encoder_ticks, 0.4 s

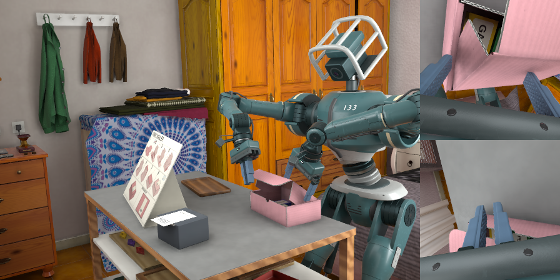R joints 105 35 -106 99 -79 51 66, 513 -43 142, 24 45 -86, 0 -89 -46, 12. L joints 110 40 -114 116 -67 49 58, 388 52 114, -4 -46 -89, -11 -88 46, 100. Torso joints 367. Base. Camera 1399 977 503, -58 -80 -16, -81 59 -5
3240,2442,844,3179,1146,2623,2794,12,3302,2503,748,3371,1288,2607,2710,100,367,0,0,2048

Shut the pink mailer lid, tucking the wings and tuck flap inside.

3248,2447,838,3200,1120,2611,2815,12,3294,2496,752,3347,1294,2612,2699,100,367,0,0,2048
